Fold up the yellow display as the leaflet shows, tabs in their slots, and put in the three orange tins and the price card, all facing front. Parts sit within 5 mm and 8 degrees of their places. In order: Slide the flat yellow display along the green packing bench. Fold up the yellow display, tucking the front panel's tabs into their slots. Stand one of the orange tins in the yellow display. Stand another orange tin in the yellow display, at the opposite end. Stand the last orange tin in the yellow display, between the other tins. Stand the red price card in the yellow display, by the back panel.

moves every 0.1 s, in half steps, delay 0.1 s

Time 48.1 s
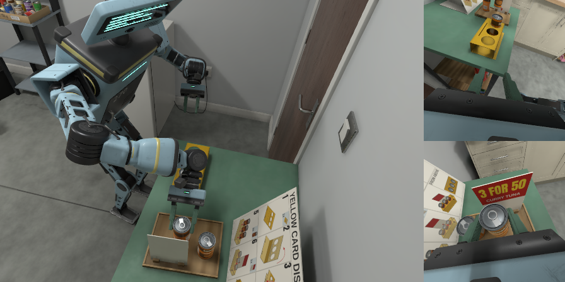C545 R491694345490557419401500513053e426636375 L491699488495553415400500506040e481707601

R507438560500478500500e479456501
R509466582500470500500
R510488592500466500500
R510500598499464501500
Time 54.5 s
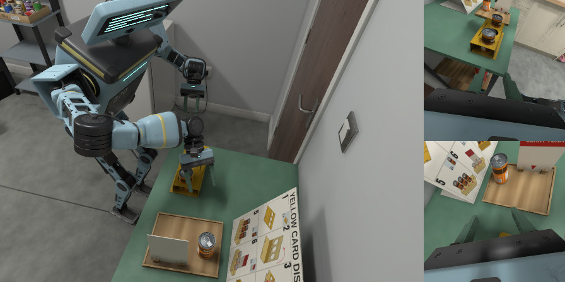C545 R506698382523576439405504469072e430632378 L491699488495553415400500506040e482708601

R511500407511532503503
R512500408511534503500
R511502410511534506500
R511498410511532503500
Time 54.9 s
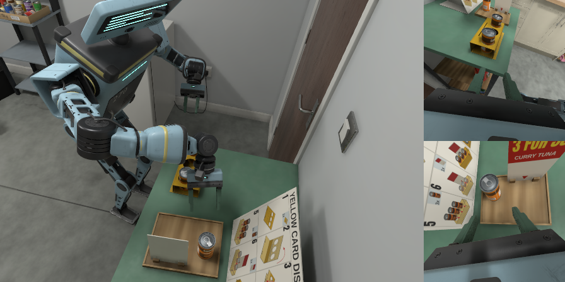C545 R509698362505582443400502495075e431635378 L491699488495553415400500506040e481707601

R511498413510532502500
R509500422508528500500
R510500438507522499500
R505500462504514499500
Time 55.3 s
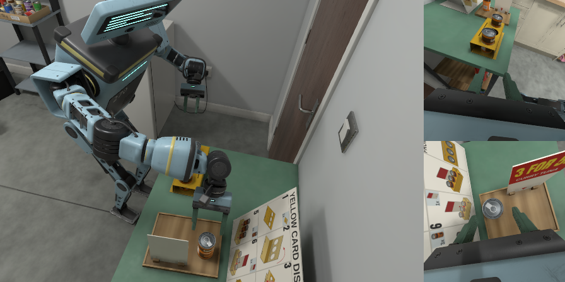C545 R511698344491586450401500517075e439640383 L491699488495553416400500506040e481707601

hold
R500498497
hold
hold
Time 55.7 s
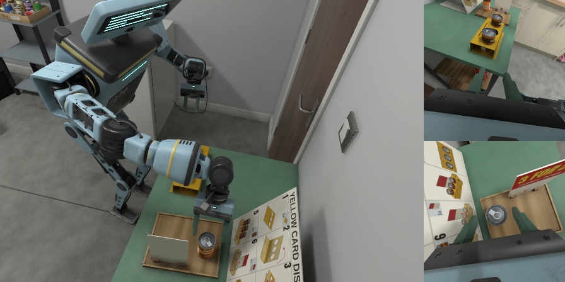C545 R512698341490587451402500521075e443642386 L491699488495553415400500506040e481707601

hold
hold
R497526494
R496552490
R495562491
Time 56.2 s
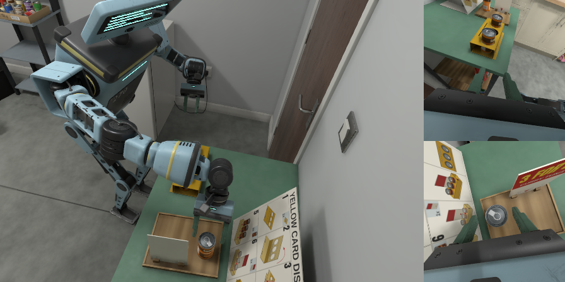C545 R511701340490587451402500521075e443643386 L491699488495553415400500506040e481707601

R500550497
R500530500
hold
hold
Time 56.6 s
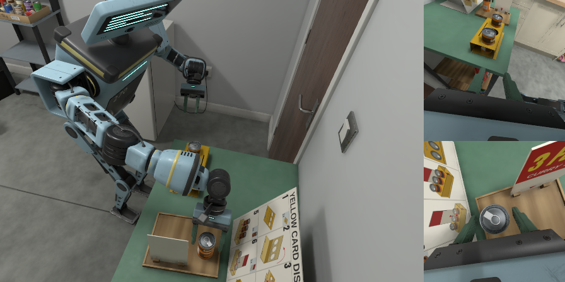C545 R511710339490587451402500521075e443649386 L491699488495553415400500506040e481707601

R500500500500500500460
R500500500500500500460
R500500500500500500460
R500500500500500500460
R500500500500500500490
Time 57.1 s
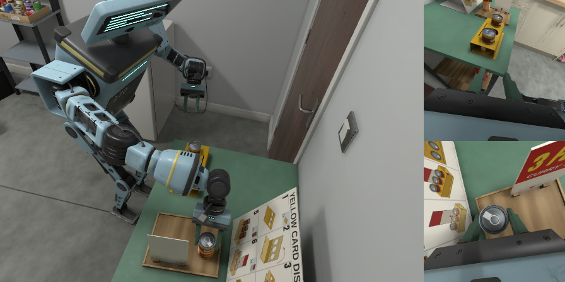C545 R511710339490587451402500521054e443649386 L491699488495553415400500506040e481707601

R500500500500500500490
R500500500500500500490
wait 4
R500464500
R500428500
R501400501
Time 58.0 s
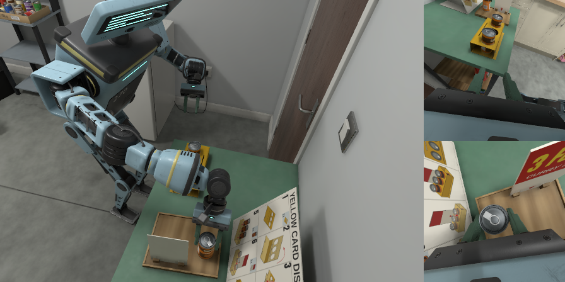C545 R511708339489587451402500521054e443648386 L491699488495553416400500506040e481707601

R498398504500498500500
R498414510500486500500
R497440517500474500500e461452476 Le500500500
R495468524499466499500
